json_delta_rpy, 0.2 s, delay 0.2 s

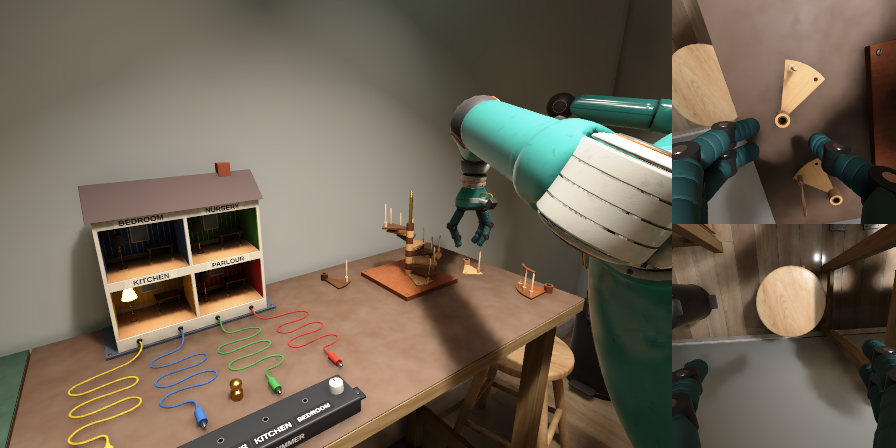R 498 -453 958, 0 0 -100, 0 100 0, 126, tips 0 -75 146, 12 74 147, -12 74 147. L 535 -154 853, 0 0 -100, 27 96 0, 41, tips 0 30 145, 12 -28 146, -12 -29 146. Base. Camera -67 642 1183, 81 -51 -29, -54 -84 -2

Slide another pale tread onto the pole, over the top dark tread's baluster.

{"left": {"position": {"x": 0.1, "y": -0.1, "z": -15.2}, "grip": 0.22, "thumb": {"thumb_x": 0.0, "thumb_y": -3.6, "thumb_z": 0.0}, "index": {"index_x": 0.0, "index_y": 4.0, "index_z": 0.0}, "middle": {"middle_x": 0.0, "middle_y": 3.1, "middle_z": 0.0}}}
